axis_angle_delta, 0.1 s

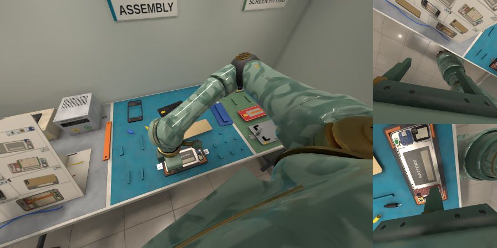R 328 -103 855, 0 0 -100, -97 26 0, 0. L 361 347 1099, 1 0 -100, 0 -100 0, 110. Base. Camera 145 -42 1328, 52 -35 -78, -55 -83 0

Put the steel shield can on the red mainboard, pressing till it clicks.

right position: -0.1 0.0 -0.5; rotation: 0.32 -0.76 -0.56 0.1
base: 0.0 0.0 0.0
